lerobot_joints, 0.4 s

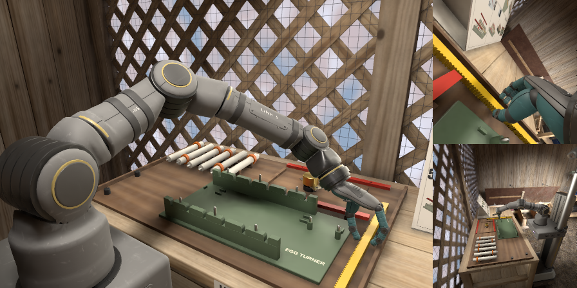R joints -8 68 -49 76 -5 44 82, 496 -321 893, -14 -18 -97, -6 -98 19, 23, tips 12 21 105, 18 57 105, 3 57 105. Torso joints 593. Base. Camera -118 -438 1300, 74 59 -34, 61 -79 -4
{"j1.pos": -8.3, "j2.pos": 67.7, "j3.pos": -49.2, "j4.pos": 75.6, "j5.pos": -5.4, "j6.pos": 43.7, "j7.pos": 81.6, "grip.pos": 29, "thumb_x.pos": 12.3, "thumb_y.pos": 21.1, "thumb_z.pos": 104.8, "index_x.pos": 17.8, "index_y.pos": 57.2, "index_z.pos": 105.2, "middle_x.pos": 3.3, "middle_y.pos": 56.7, "middle_z.pos": 105.5, "t1.pos": 592.8, "forward.pos": 0.0, "left.pos": 0.0, "turn_left.pos": 0.0}

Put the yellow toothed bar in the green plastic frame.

{"j1.pos": -7.3, "j2.pos": 67.8, "j3.pos": -47.8, "j4.pos": 74.1, "j5.pos": -6.9, "j6.pos": 47.2, "j7.pos": 76.3, "grip.pos": 28, "thumb_x.pos": 12.2, "thumb_y.pos": 21.5, "thumb_z.pos": 104.8, "index_x.pos": 17.8, "index_y.pos": 57.8, "index_z.pos": 105.1, "middle_x.pos": 3.3, "middle_y.pos": 56.8, "middle_z.pos": 105.4, "t1.pos": 592.9, "forward.pos": 0.0, "left.pos": 0.1, "turn_left.pos": 0.0}
